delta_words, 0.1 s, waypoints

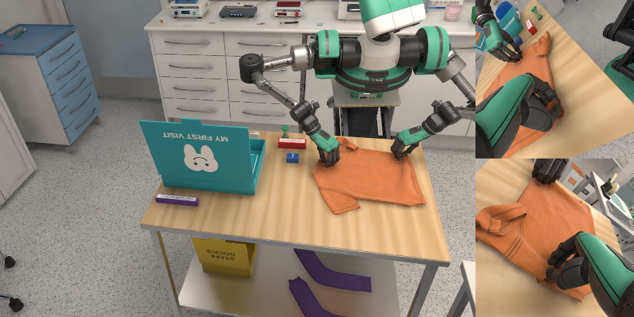R 277 923 1145, 0 100 -1, 87 -1 -49, 7, tips 15 36 124, 21 57 125, 4 58 125, -12 53 122, -28 55 109. L 564 925 1165, 0 100 0, 98 0 -20, 0, tips 16 -47 118, 20 -61 123, 4 -61 122, -12 -64 122, -28 -67 109. Base. Camera 1739, -4 62 79, 100 6 0

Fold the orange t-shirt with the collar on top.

R left 10 away 2 open 1t500500500i500499500m500499500r500499500l500498500 L left 4 away 2t503480489i500518494m500508499r500506500l500507500 B500500500
